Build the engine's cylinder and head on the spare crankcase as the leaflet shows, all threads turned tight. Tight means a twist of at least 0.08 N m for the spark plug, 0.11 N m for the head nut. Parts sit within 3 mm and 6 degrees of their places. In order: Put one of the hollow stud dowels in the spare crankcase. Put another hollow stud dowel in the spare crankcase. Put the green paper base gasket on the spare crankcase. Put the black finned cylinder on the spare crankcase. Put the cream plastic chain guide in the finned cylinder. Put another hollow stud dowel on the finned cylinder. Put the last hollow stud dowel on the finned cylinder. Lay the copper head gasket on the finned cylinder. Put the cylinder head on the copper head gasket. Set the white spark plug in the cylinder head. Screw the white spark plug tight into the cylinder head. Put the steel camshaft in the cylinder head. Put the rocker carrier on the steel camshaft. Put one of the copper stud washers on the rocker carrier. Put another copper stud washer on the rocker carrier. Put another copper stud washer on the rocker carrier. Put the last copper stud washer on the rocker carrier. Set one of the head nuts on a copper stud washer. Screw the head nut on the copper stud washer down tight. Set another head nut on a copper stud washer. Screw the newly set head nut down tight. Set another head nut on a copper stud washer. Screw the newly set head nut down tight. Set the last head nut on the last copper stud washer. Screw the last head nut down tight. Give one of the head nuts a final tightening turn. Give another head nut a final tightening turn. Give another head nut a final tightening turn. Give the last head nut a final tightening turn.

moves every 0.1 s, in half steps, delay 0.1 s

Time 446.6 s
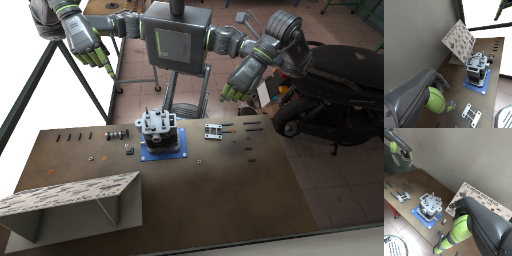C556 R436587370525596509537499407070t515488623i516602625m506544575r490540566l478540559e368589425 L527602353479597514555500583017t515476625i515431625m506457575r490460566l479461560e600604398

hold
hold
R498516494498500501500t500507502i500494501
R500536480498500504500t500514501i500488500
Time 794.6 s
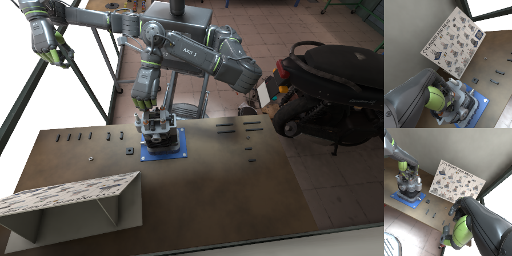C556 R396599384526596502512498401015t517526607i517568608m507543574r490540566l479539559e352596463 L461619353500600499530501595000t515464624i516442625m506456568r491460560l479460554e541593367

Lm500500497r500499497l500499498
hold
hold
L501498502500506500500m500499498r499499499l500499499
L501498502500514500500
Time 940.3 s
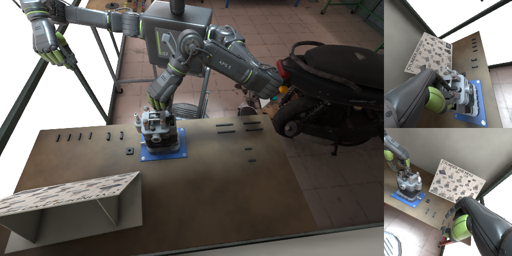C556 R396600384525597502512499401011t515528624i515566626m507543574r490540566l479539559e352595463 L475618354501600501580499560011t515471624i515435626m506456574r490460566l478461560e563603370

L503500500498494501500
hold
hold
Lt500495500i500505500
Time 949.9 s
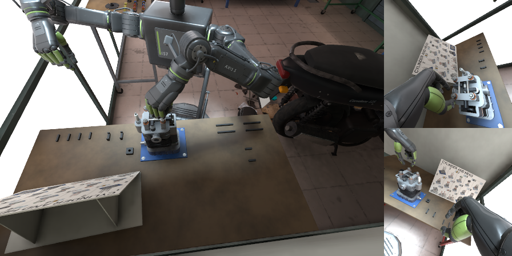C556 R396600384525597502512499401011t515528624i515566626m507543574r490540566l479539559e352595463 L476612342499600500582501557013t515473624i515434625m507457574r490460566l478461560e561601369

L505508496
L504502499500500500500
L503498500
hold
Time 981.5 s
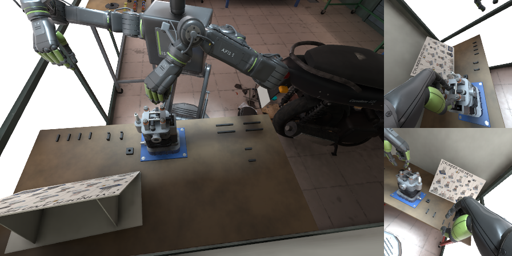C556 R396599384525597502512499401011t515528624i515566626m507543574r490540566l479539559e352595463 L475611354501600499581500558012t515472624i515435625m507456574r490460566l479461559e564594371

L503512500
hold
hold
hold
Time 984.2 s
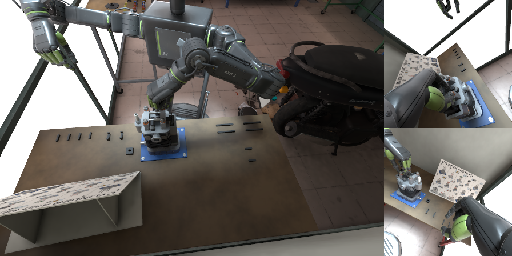C556 R396600384525597502512499401011t515528624i515566626m507543574r490540566l479539559e352595463 L475619354499600500598501522004t515467624i516440626m507456574r490460566l479461559e565603371

Lt505462480i508537478
Lm500500497r500500497
Li508536478m500500497r500500497l501500498
Lm500500497l501500498
Lm500500497r500500497l500500498
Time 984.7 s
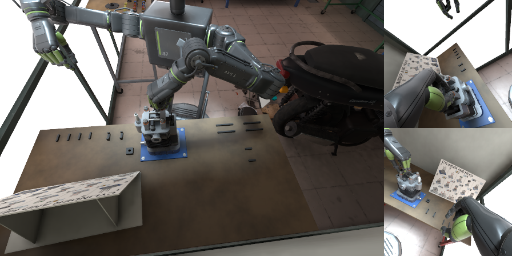C556 R396600384525597502512499401011t515528624i515566626m507543574r490540566l479539559e352595463 L475619354499600500598501522000t516464624i516442625m507456570r490460562l479461556e565603371

Lm500500497r500500497l500500498
hold
Lm500500497r500499498l500499498
hold
Lm500500497r499499498
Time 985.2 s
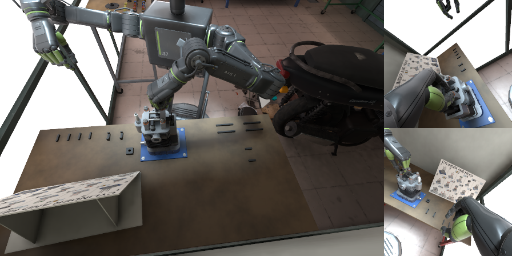C556 R396600384525597502512499401011t515528624i515566626m507543574r490540566l479539559e352595463 L475619354499600500598501522000t516464623i516442625m507456566r491460558l479460553e565604371

hold
Lm500499498r499499499l500499499
L502498503500504500500
L502498503500510500500
L501498502500518500500r500498499l500499499
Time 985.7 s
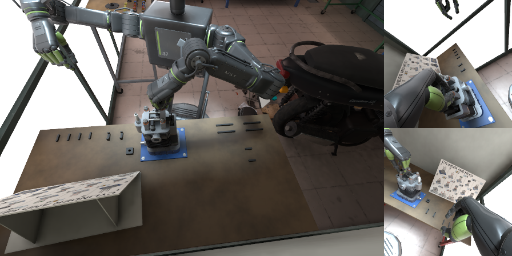C556 R396600384525597502512499401011t515528624i515566626m507543574r490540566l479539559e352595463 L475619354499600500598501520001t516464623i516442625m507455563r490459556l478459551e565604371

L501498502500528500500
L502498503500532500500
L502498503500534500500
L502498503500530500500
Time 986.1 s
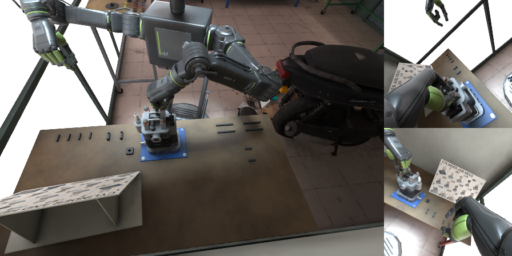C556 R396600384525597502512499401011t515528624i515566626m507543574r490540566l479539559e352595463 L475619354499600500600501500001t518464623i516442625m507455563r490457556l478458551e563605370

L502498503500522500500e493498498
L504498505500514500500
Lt499464481
L502498506
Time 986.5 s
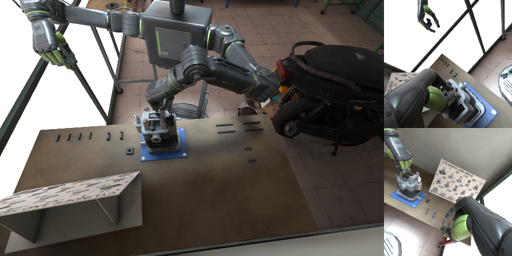C556 R396600384525597502512499401011t515528624i515566626m507543574r490540566l479539559e352595464 L475619354498600500599501486000t520464623i516442625m507455563r490457556l478458550e561605369

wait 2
L502498503t498481492i504520491
Lt500501500i500501500
L502498503t500502500i499498500
L502498503t499504500i497497500
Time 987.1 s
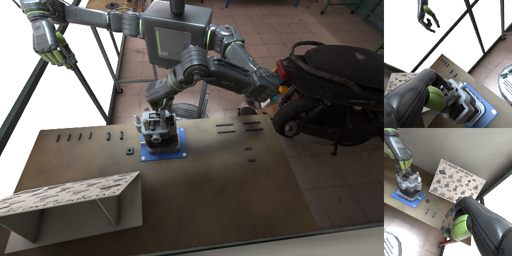C556 R396600384525597502512499401011t515528624i515566626m507543574r490540566l479539559e352595464 L475619354498600500599501486002t521465624i518441625m507455563r490457556l478458550e561605369

Lt498505500i499495500m500500502r500501502l500501501
Lt496506501i499494500m500502506r500504504l501502505
Lt496503501i499497500m500501504r500501505l500501504
Lm499501507r500501503l501502504
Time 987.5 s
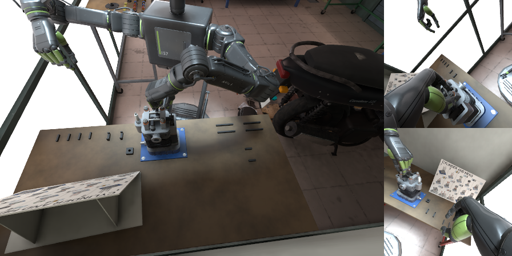C556 R396599384525597502512499401011t515528624i515566626m507543574r490540566l479539559e352595464 L475619354499600500599501486010t519470624i515436625m507455565r490458558l478459552e561605369

Lt498500500m499499504r500499505l501501504
Lm499499504l501501504
Lm500500502l500500503
Lm500500502r500500502
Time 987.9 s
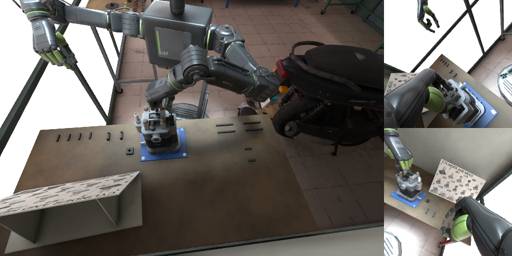C556 R396600384525597502512499401011t515528624i515566626m507543574r490540566l479539559e352595464 L475619354499600500599501486012t516472624i515434625m506456571r490459563l479461558e561605369

Lm500500502l500500501
Lm500500502r500501501
Lr500501501
L504498502500494500500
L502498503500488500500
L501498502500480500500
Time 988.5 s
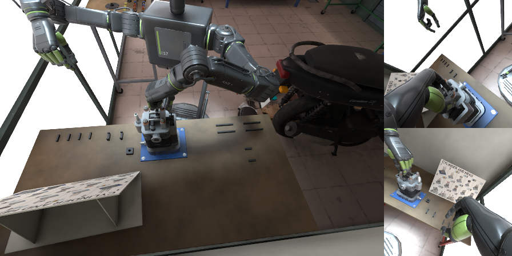C556 R396600384525597502512499401011t515528624i515566626m507543574r490540566l479539559e352595464 L475619354499600500599501487012t515472624i515434625m506456574r490460566l478461560e561605369

L501498502500474500500
L502498503500472500500
L502498503500472500500
L503498500500476500500
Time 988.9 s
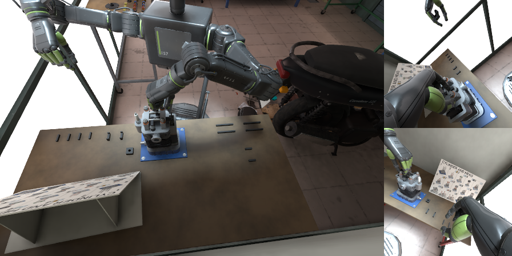C556 R396600384525597502512499401011t515528624i515566626m507543574r490540566l479539559e352595464 L475619354499600500600501505012t515472624i515434625m506456574r490460566l478461560e563604370

L503498500500482500500
L502500503500486500500
L502500503500490500500
hold
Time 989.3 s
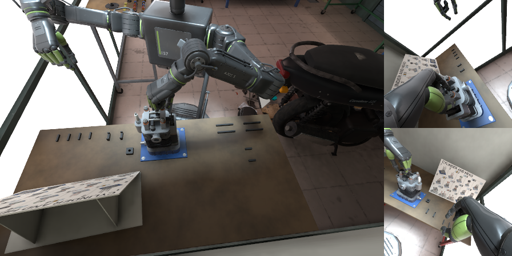C556 R396600384525597502512499401011t515528624i515566626m507543574r490540566l479539559e352595464 L475619354500600500598500520012t515472624i515434625m506456574r490460566l478461560e565603371

hold
hold
Lt500495500i501505500
hold
Li501505500
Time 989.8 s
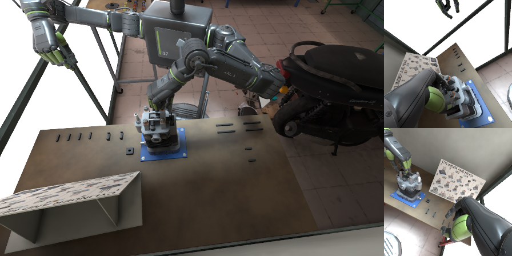C556 R396600384525597502512499401011t515528624i515566626m507543574r490540566l479539559e352595464 L475619354500600500598500522008t515470624i515437625m506456574r490460566l478461560e565603371

Lt499496500i500505500
Lt499496500i500505500
Lt500499500i500502500
L503498500t502485494i503515494m500500499r500500499l501500499
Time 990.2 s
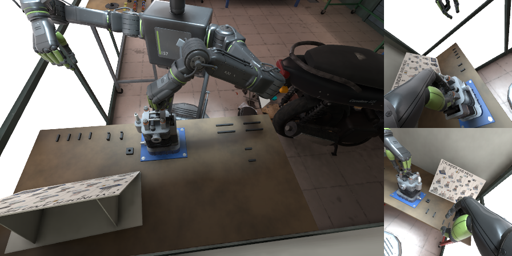C556 R396599384525597502512499401011t515528624i515566626m507543574r490540566l479539559e352595464 L475619354500600500598500521004t515467625i516441626m506456574r490460566l478461560e565603371

Lt504470486i506528485m500500497r500500497l501500497
Lt505461478i508537477
Lt505462479m500500497r500500497l501500497
Lt505462479m500500497r500500497l501500497
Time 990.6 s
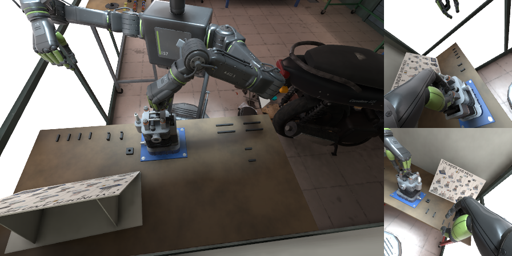C556 R396600384525597502512499401011t515528624i515566626m507543574r490540566l479539559e352595464 L475619354500600500598500521000t516465624i516443625m506456571r490460563l479461557e565603371

Lm500500497
Lm500500497r500500497l500500498
Lm500500497r500499497l500500498
hold
Lm500500497r500499498l500499498
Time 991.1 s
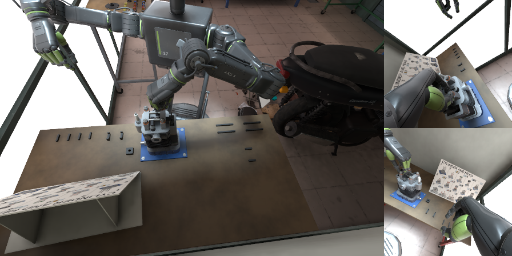C556 R396600384525597502512499401011t515528624i515566626m507543574r490540566l479539559e352595464 L475619354500600500598500521000t516465624i516443625m506456567r490460559l479461554e565603371

hold
hold
L501496502500506500500m500499498r500499499l500499499
L501496502498514501500
L501496502498524501500
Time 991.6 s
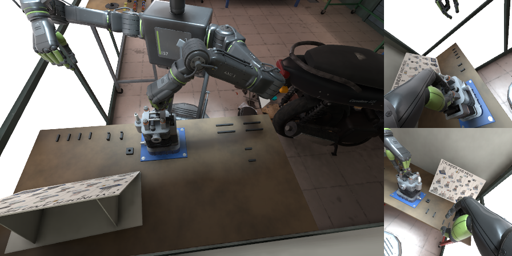C556 R396600384525597502512499401011t515528624i515566626m507543574r490540566l479539559e352595464 L475619354500600500598500520001t516465624i516443625m507455564r490459557l479460552e565603371

L501496502500530500500m500500499r499499499l500499500
L502496503500532500500
L502496503500532500500
L501498504500526500500
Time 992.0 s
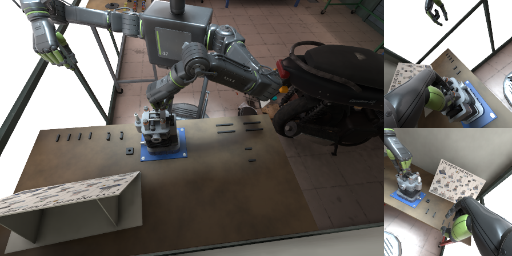C556 R396600384525597502512499401011t515528624i515566626m507543574r490540566l479539559e352595464 L475619354499600500600501500001t518464624i516442625m507455563r490458556l478458551e563605370

L501496504500520500500t500463480r500499499
hold
hold
hold
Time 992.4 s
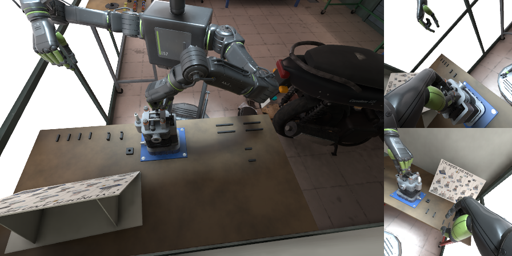C556 R396600384525597502512499401011t515528624i515566626m507543574r490540566l479539559e352595464 L475619354499600500599501486001t520464624i516443625m507455563r490457556l478458551e560606369

L504498505500504500500
L502498503500510500500t498463480
L502496503502514499500
L502496503502516499500
